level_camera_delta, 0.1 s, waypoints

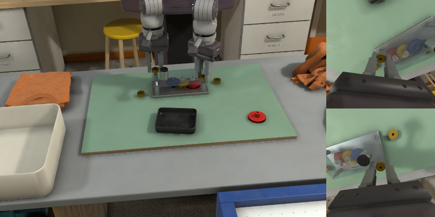R -57 651 1122, 0 100 0, -100 0 3, 29. L 104 651 1061, 0 100 0, -79 0 62, 24. Base. Camera 1493, -3 59 80, 100 5 0

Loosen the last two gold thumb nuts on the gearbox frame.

R500500500500488500504 L500500500500488500505 B500500500
